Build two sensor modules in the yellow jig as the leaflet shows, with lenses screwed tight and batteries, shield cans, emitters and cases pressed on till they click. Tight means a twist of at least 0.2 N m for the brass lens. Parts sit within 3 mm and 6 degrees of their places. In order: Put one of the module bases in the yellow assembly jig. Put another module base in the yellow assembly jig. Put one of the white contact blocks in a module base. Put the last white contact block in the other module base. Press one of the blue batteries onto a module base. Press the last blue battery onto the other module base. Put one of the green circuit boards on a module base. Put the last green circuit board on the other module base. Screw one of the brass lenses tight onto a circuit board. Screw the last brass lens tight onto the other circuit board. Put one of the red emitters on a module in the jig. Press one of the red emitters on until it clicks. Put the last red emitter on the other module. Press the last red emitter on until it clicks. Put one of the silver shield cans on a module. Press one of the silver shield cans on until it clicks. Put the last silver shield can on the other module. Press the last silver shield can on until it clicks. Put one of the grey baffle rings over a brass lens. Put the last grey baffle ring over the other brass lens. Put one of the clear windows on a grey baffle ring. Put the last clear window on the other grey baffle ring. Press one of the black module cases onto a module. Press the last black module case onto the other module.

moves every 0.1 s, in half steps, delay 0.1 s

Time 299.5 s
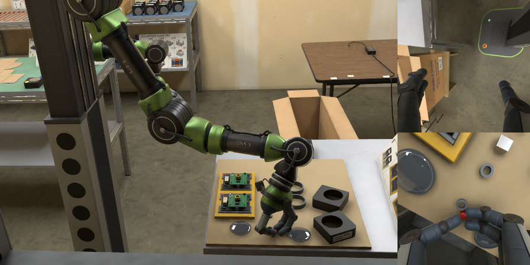C527 R539705500500600500583500556005t500488629i512511631m488508631e474636538 L458683660533594496406534511126t500575645i512426647m488426647e372612670

R494466518498482494500
R488448532497466490500
R479438555494448490500
R473436576495434494500
R468450595498424501500
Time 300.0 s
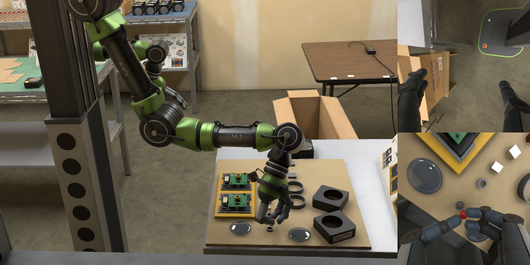C527 R538698506505600499571498570005t500488629i512511631m488508631e467639542 L459683660533594496406534511126t500575645i512426647m488426647e372612670

R467466607501420510500
R465482614502416512500
R465492614501414507500
R464496612501412504500
R464498609500412500500
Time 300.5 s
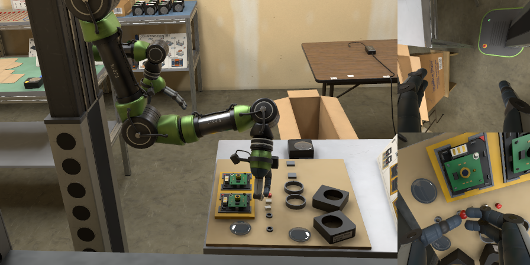C527 R531692529500600500517500598005t500488629i512511631m488508631e448645551 L459683660533594496406534511126t500575645i512426647m488426647e372612670

R463498608500412500500
R465498606500412500500
R467500607502412499500
R467500607502414499500
R469502603502416499500
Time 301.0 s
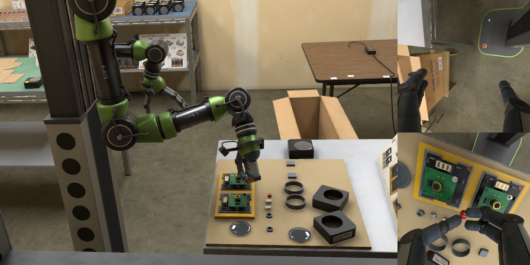C527 R525692548500600500464500593005t500488629i512511631m488508631e436646553 L458683660533594496406534511126t500575645i512426647m488426647e372612670

R471504596502422499500
R475510579503436500500
R481518558503454500500
R489520533503472500500
R495520515
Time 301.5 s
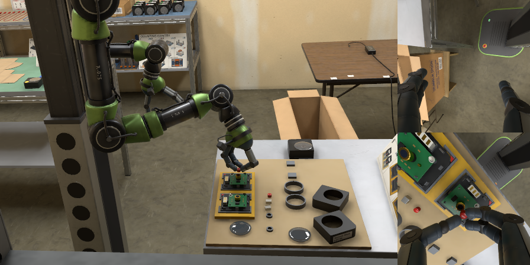C527 R520694564500600500427500568005t500488629i512511631m488508631e426646550 L458683660533594496406534511126t500575645i512426647m488426647e372612670

R500514506
hold
hold
hold
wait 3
R499502498
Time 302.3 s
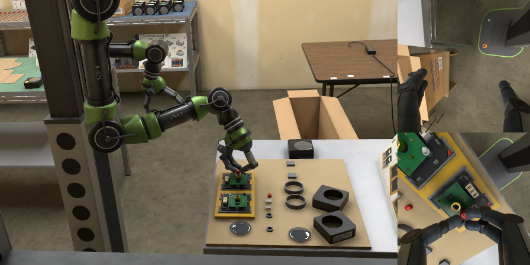C527 R520696566500600501424499565005t500488629i512511631m488508631e425646550 L458683660533594496406534511126t500575645i512426647m488426647e372612670

hold
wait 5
R503500500
R504502499
R504504499
hold
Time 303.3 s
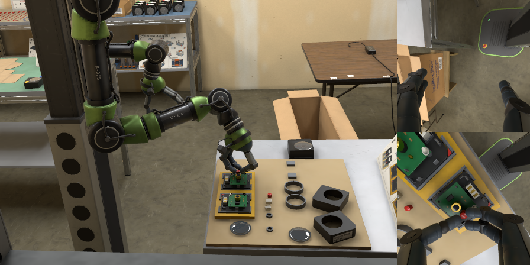C527 R520697565500600501424499565005t500488629i512511631m488508631e425646550 L458683660533594496406534511126t500575645i512426647m488426647e372612670

R502506499
R500506500
R500508500
R500508500
hold
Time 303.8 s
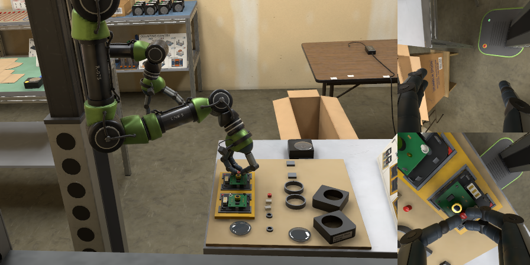C527 R521698565500600501424499565005t500488629i512511631m488508631e425646550 L458683660533594496406534511126t500575645i512426647m488426647e372612670

R500504500
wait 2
Ri500499500
Rt500501500i500500501
Rt500498500i500502500m500502500
Rt500497500i500503500m500503500
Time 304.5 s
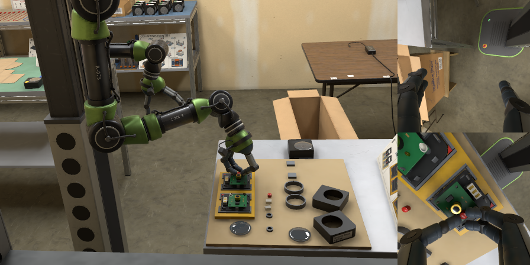C527 R521698565500600501424499565005t500488630i512511631m488508631e425646550 L458683660533594496406534511126t500575645i512426647m488426647e372612670

Rt500497500i500504500m500503500
hold
hold
Ri500503501m500501500
R500496500i500503502
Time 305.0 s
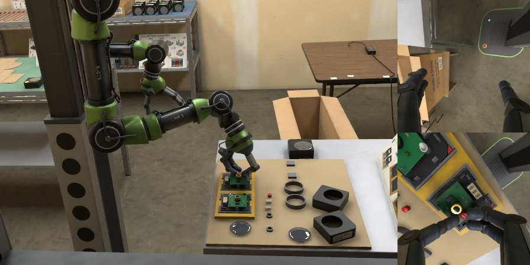C527 R521698565500600501424499565010t500485630i512513630m488511631e425646550 L458683660533594496406534511126t500575645i512426647m488426647e372612670

R498486501
R500480500i500503502
R502480499i500501501m500502500
R507484496i500499500
R516490494i500498499m500502500
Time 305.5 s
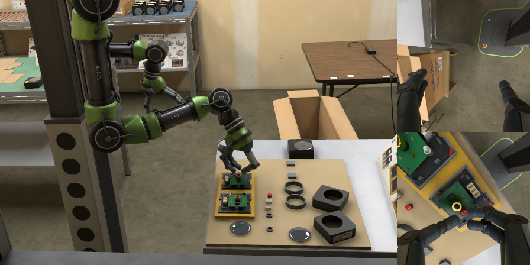C527 R521696565500600501424499565013t500485630i512516632m488513631e426646550 L458683660533594496406534511126t500575645i512426647m488426647e372612670

R519496494
R516500494
R510504497
R506506498
R502508499
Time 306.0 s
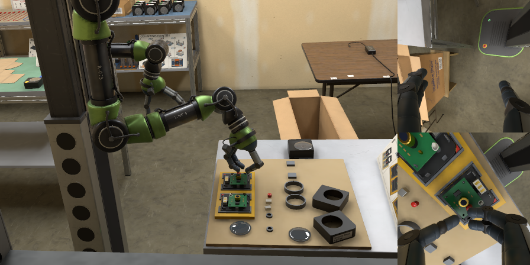C527 R524695564500600501424499565012t500485630i512514631m488514631e428646551 L458683660533594496406534511126t500575645i512426647m488426647e372612670

R500512500
R500514500
R500516500
R500516500
R502518499
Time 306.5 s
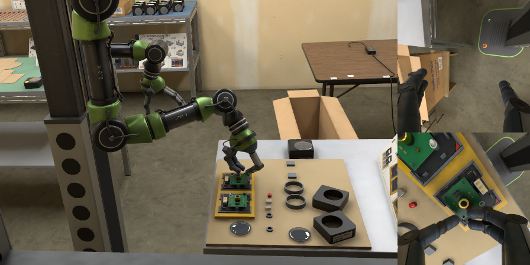C527 R524697565500600501424499565012t500485630i512513628m488514631e428646551 L458683660534594496406534511126t500575645i512426647m488426647e372612670

Ri500501504
Ri500502505
Ri500502506
Ri500503507
hold
Ri500503508
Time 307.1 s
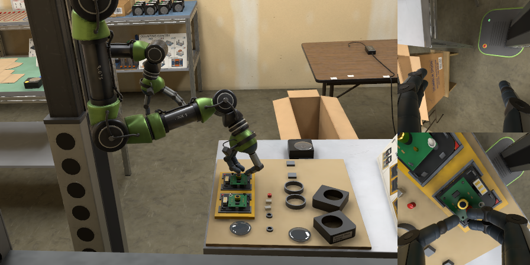C527 R524698565500600501424499565011t500485630i512513628m488514631e428646551 L458683660534594496407534511126t500575645i512426647m488426647e372612670

Ri500504508
R502510499
R502502499i500505508
R502494499
R502490499i500506507
R503486495i500506506
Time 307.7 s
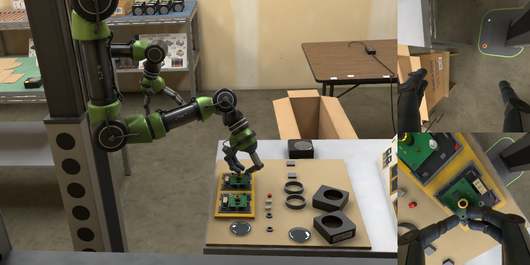C527 R524696565500600501424499565011t500485630i512513632m488514631e428646551 L458683660534594496407534511126t500575645i512426647m488426647e372612670

R506482492499504498500i500506504
R517482480499508498500t500498500i500507502m500502500
R534486463499516498500i500502497
R553496442500522500500i500498495
R568510426498530501500i500497495
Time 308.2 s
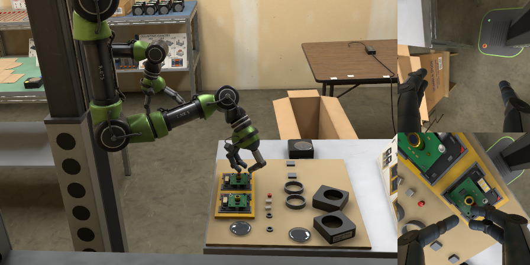C527 R527694561500600500427500569017t500483630i512519635m488515631e432646552 L458683660534594496406534511126t500575645i512426647m488426647e372612670

R575520418498532501500i500498497
R571526423497530500500
R557524438499524498500
R537520458499516498500
R520514475499510498500
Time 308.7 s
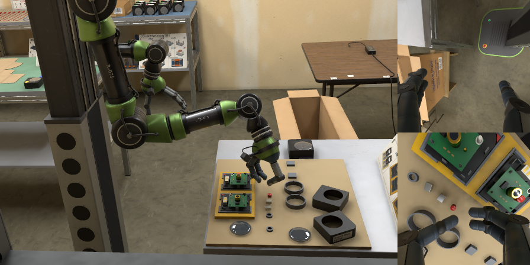C527 R539697548500600500441500581016t500483630i512516631m488516631e443646553 L459683660533594496406534511126t500575645i512426647m488426647e372612670

hold
R503504495
hold
hold
hold
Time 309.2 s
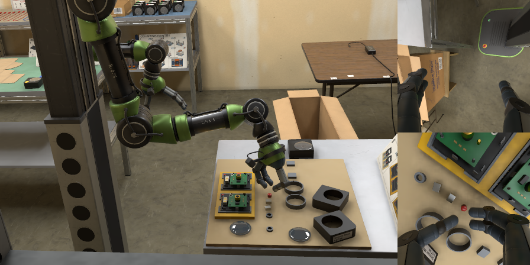C527 R542699544500600500444500583016t500483630i512516631m488516631e446645553 L458683660533594496406534511126t500575645i512426647m488426647e372612670

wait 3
R498506501
R498514501
R498522501
R498526501
R498526501
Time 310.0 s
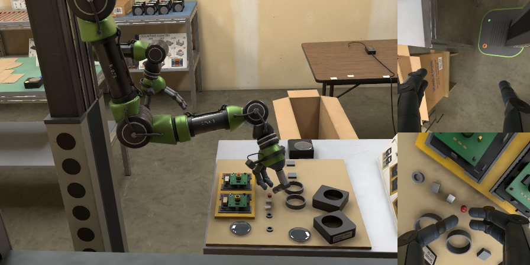C527 R542701545500600499444501583016t500483630i512516631m488516631e446645553 L459683660533594496406534511126t500575645i512426647m488426647e372612670

R497524500
R499518498
R499512498
hold
hold
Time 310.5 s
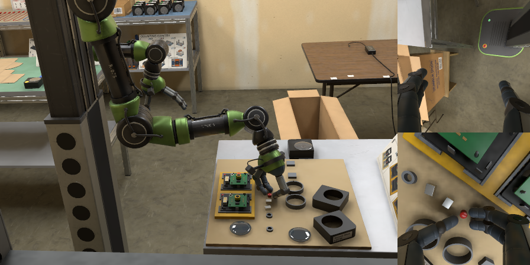C527 R542705544500600499444501583016t500483630i512516631m488516631e446645553 L459683660533594496406534511126t500575645i512426647m488426647e372612670

hold
R498502501501500502500
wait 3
Rt500505500i500495500m500495500
hold
Rt500505500i500495500m500495500
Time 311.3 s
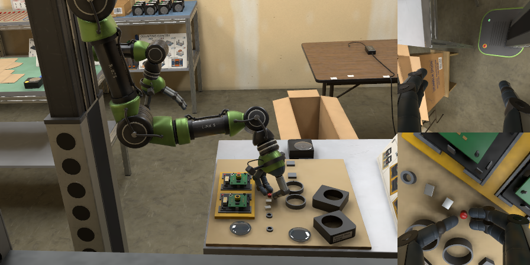C527 R542705545500600500444500583012t500485629i512514631m488514631e447645553 L458683660533594496406534511126t500575645i512426647m488426647e372612670

Rt500505500i500495500m500495500
Rt500505500i500495500m500495500
Rt500499500i500500499m500495500
Rt500501499i500498498m500499499
hold
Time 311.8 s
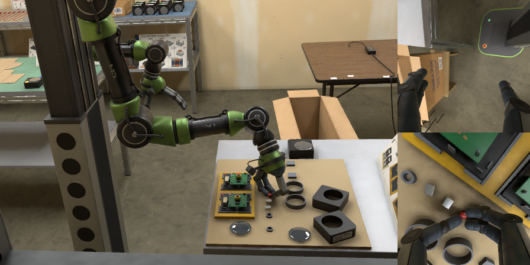C527 R542705545500600500444500583004t500488629i512511631m488507631e447645553 L458683660533594496406534511126t500575645i512426647m488426647e372612670

hold
Ri500498500
hold
hold
R497492500
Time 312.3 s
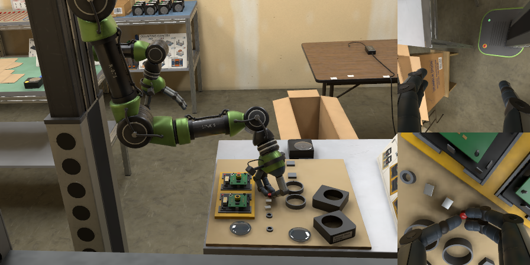C527 R542706545500600500444500583004t500488629i512511631m488508630e447645553 L459683660533594496406534511126t500575645i512426647m488426647e372612670

R493484498500498500500
R475464492502492499500
R453448485502486499500
R421444475502476499500
R397452469500468500500
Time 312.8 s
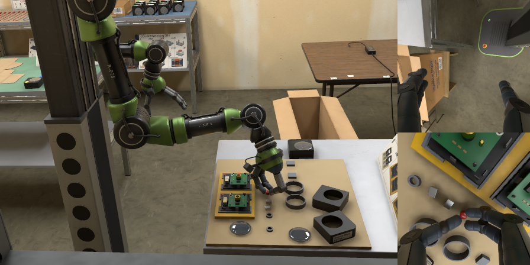C527 R538700543500600501441500580004t500488629i512511631m488508630e439646552 L459683660533594496406534511126t500575645i512426647m488426647e372612670

R389470466499464498500
R399488468499466498500
R427500476499476498500
R456506485500484500500
R479506494
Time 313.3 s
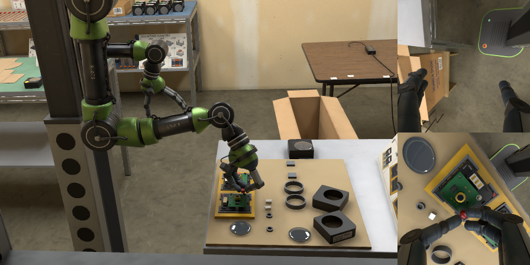C527 R519696538501600500425500566004t500488629i512511631m488508630e419646553 L458683660534594496406534511126t500575645i512426647m488426647e372612670

R492506497
hold
hold
hold
hold
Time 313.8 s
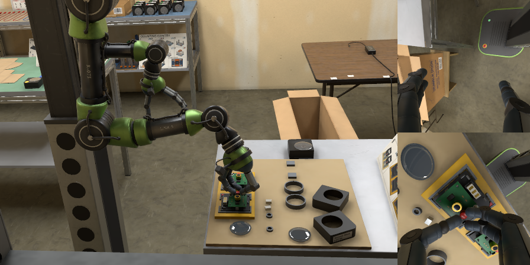C527 R518697537500600500424500564004t500488629i512511631m488508630e418645553 L458683660533594496406534511126t500575645i512426647m488426647e372612670

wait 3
R498500501
R500502503
hold
hold
R500504500
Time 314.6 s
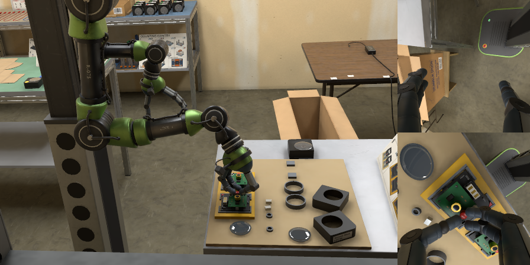C527 R517697537500600500424500564004t500488629i512511631m488508630e418645553 L458683660533594496406534511126t500575645i512426647m488426647e372612670

R500506500
R500508500
R500508500t500501500i500497498
R500506500
R500504500
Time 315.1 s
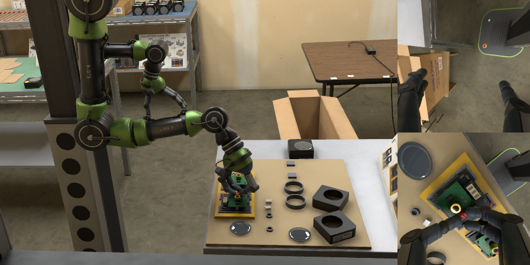C527 R518698537500600500424500564004t500488629i512511631m488508630e418645553 L458683660533594496406534511126t500575645i512426647m488426647e372612670

hold
hold
Rt500501500i500499500
Rt500501500i500500501
Rt500498500i500502500m500502500
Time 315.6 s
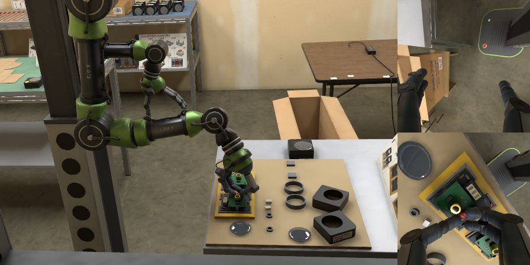C527 R518698537500600500424500564004t500488630i512511631m488508630e418645553 L458683660534594496406534511126t500575645i512426647m488426647e372612670

Rt500497500i500503500m500503500
Rt500497500i500503500m500504500
hold
R498502501i500503501m500501500
Ri500504501
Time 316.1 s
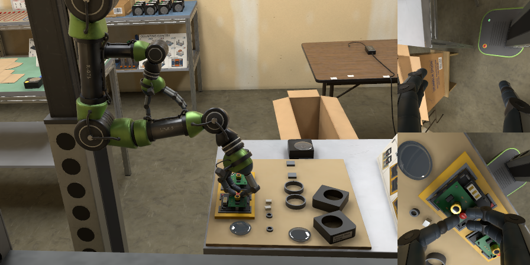C527 R518698537500600500424500564010t500484630i512512630m488511630e418645553 L458683660533594496406534511126t500575645i512426647m488426647e372612670

R498496501
R500486500i500504502
R500480500i500504502
R503480497i500501501m500502500
R509484498i500499500
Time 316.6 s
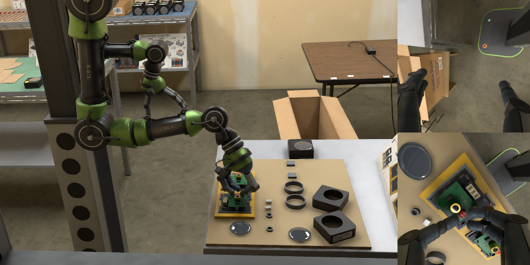C527 R517697537500600500424500564012t500484630i512516631m488511630e418645553 L458683660533594496406534511126t500575645i512426647m488426647e372612670

R516490494t500501499
R519496494
R518500493i500499500m500501501
R513504497
R506506498
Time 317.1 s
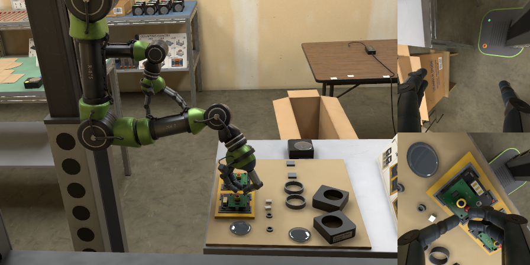C527 R520695537500600500424500564012t500485629i512515631m488513630e421646553 L458683660533594496406534511126t500575645i512426647m488426647e372612670

R503508500
R500512500
R500514500
R500516500
R500518500i500500501 L500500500
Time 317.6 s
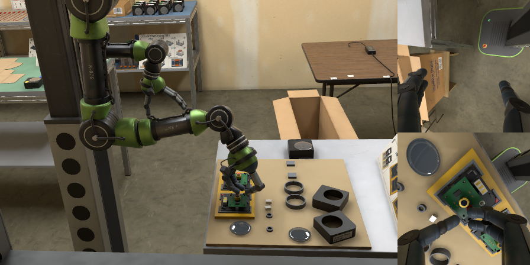C527 R521697536500600500424500565011t500485629i512514630m488514631e422646553 L458683660534594496406534511126t500575645i512426647m488426647e372612670

R502518499
R502518499i500501503
Ri500502505
hold
Ri500502506
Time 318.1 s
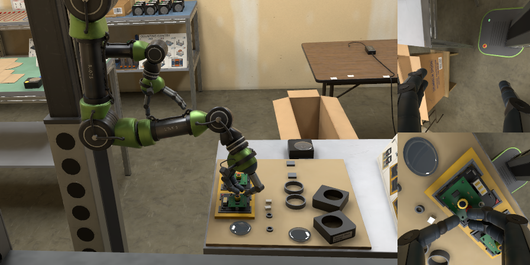C527 R521698537500600500424500565011t500485629i512513627m488514631e422646553 L458683660534594496407534511126t500575645i512426647m488426647e372611670

Ri500503507
Ri500503508
Ri500504508
R503510497i500504508
R503500497i500505508
R503494497i500505508
R502490499i500505508
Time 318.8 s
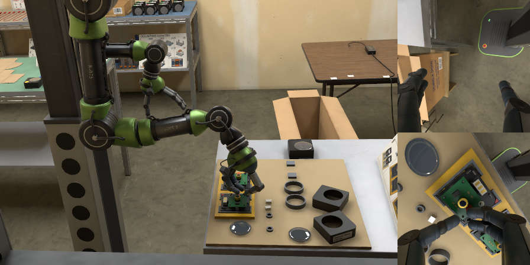C527 R521697536500600500424500565011t500485629i512513630m488514631e422646553 L458683660534594496407534511126t500575645i512426647m488426647e372611670

R502482499500502500500i500505506
R500472500500506500500
R500466500500518500500t500496500i500509501m500504499
R502468499500534500500i500503496
R506478498500552500500i500500495m500504500
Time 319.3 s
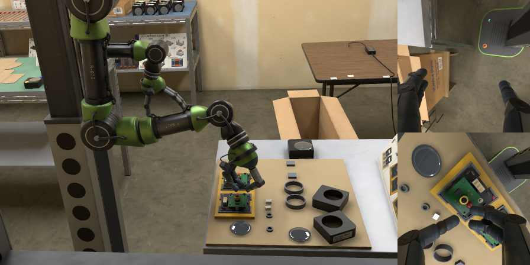C527 R521692536500600500427500568017t500483629i512520636m488515630e422646553 L458683660533594496406534511126t500575645i512426647m488426647e372612670

R509490495500568500500i500498495
R510498494500580500500
R512500495499586498500
R512502495500588500500
R510502494498588501500
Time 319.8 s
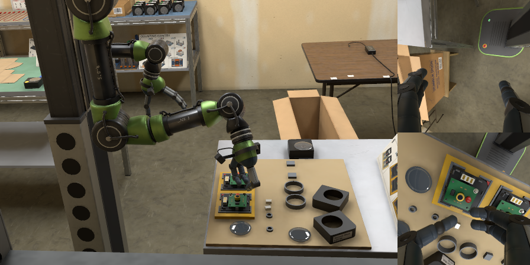C527 R523691535501600500473500596020t500481629i512518630m488518631e432646552 L458683660533594496406534511126t500575645i512426647m488426647e372611670

R510502494500586500500
R510502494499586498500
R509502495500582487500
R508500494501576473500
R506498495503570461500
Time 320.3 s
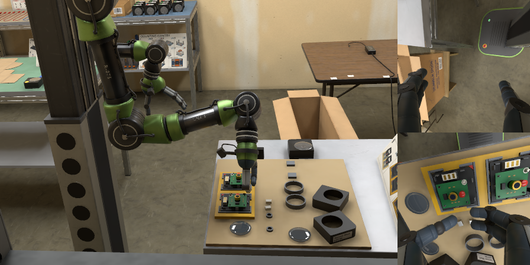C527 R525691534504600499525500597020t500481629i512518630m488518631e441646552 L458683660533594496406534511126t500575645i512426647m488426647e372611670

R505498493507568452500
R505496493511568451500
R505494493517570452500
R505494493522572455500
R505494493526572460500
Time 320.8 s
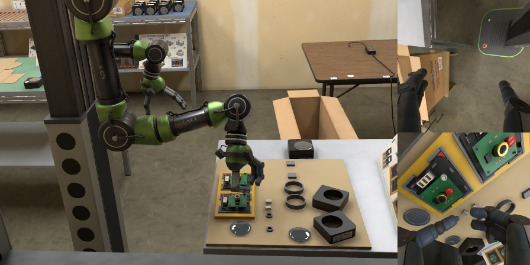C527 R527691533534594496563480575020t500481629i512518630m488518631e435646552 L458683660533594496406534511126t500575645i512426647m488426647e372611670

R505496496530574464500
R505496496532574467500
R505496496535574470500
R505498496536574474500
R505500496540576479500
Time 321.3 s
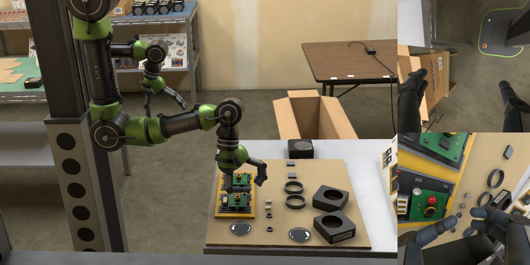C527 R529690532554584492582449524020t500481629i512518630m488518631e429646553 L458683660533594496406534511126t500575645i512426647m488426647e372611670

R506502498541576483500
R507502496542576488500
R507502496543576492500
R507502496541576496500
R507504496543576501500
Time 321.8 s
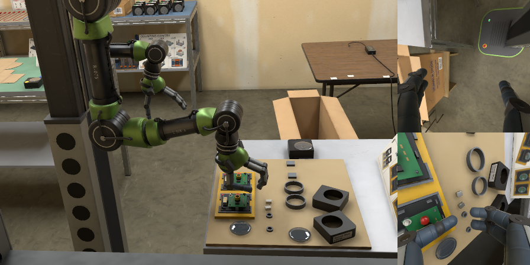C527 R530690531556582486577443472020t500481629i512518630m488518631e429646553 L458683660533594496406534511126t500575645i512426647m488426647e372611670

R507504496544576505500
R507506496545574509500
R509506495544574515500
R510506494542574519500
R513508494542572525500
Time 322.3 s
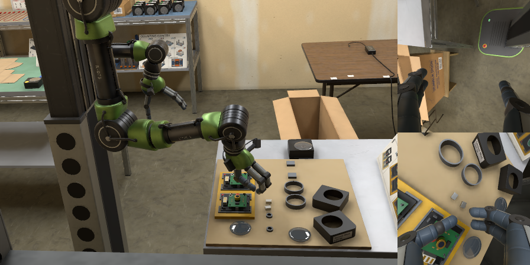C527 R531691531544589485551461423020t500481629i512518630m488518631e434646552 L458683660533594496406534511126t500575645i512426647m488426647e372611670

R513508494539570530500
R515508493535568535500
R515508493532568541500
R515506493528568542500
R515506493522568539500
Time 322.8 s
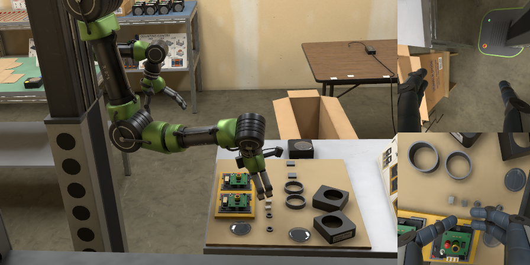C527 R534693529517598493513491401020t500481629i512518630m488518631e445645547 L458683660533594496406534511126t500575645i512426647m488426647e372611670

R513504494517572530500
R512504495511580517500
R509504495506584508500
R507504496501588502500
R507506496500588500500
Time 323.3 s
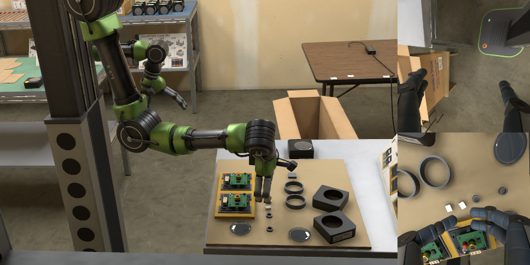C527 R536695528499600500457500410020t500481629i512518630m488518631e449645545 L459683660533594496406534511126t500575645i512426647m488426647e372611670

R509508495499586498500
R507514496500580497500
R507518496500570497500
R506520498500554497500
R504516499499534498500
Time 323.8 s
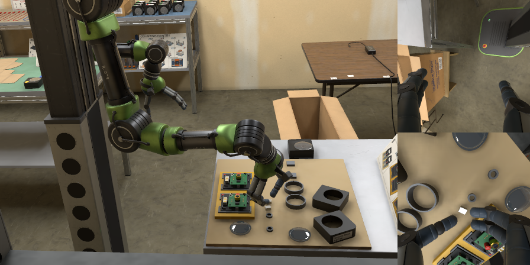C527 R538697527499600500420500441020t500481629i512518630m488518631e444646547 L458683660533594496406534511126t500575645i512426647m488426647e372611670

R502512499499518498500
R500508500
R500504500500504500500
hold
hold
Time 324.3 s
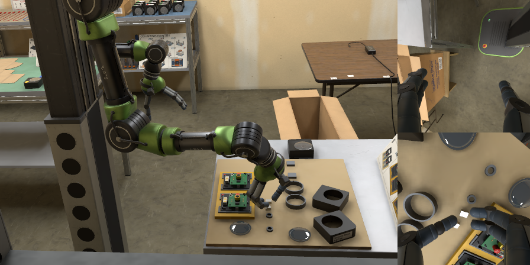C527 R538699527500600500413500451020t500481629i512518630m488518631e442646548 L458683660533594496406534511126t500575645i512426647m488426647e372611670

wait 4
R497506500499500498500
R497512500
R497518500
R498520501
R498522501
